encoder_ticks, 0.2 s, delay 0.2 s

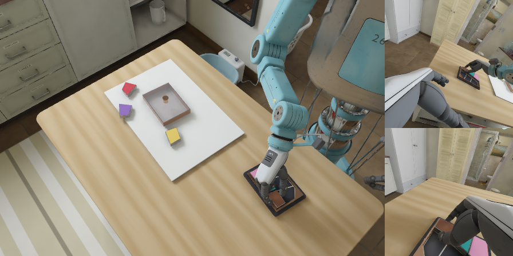R joints 9 16 -27 107 -5 -62 73, 484 -126 857, 24 44 -87, 88 -48 0, 16, tips 15 24 124, 15 66 126, 7 44 64. L joints -1 45 -31 132 47 -46 73, 308 70 939, -21 -85 -49, -93 2 36, 96, tips 15 12 123, 21 -106 124, 4 -106 125. Torso joints 373. Base. Camera 879 -169 1667, -50 -26 -82, -46 89 0
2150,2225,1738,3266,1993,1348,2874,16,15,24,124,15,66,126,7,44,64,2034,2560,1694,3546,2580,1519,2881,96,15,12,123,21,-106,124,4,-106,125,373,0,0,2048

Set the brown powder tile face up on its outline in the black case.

2150,2225,1738,3266,1993,1348,2874,20,15,21,125,15,69,126,7,44,65,2034,2560,1694,3546,2580,1519,2881,96,15,12,123,21,-106,124,4,-106,125,373,0,0,2048
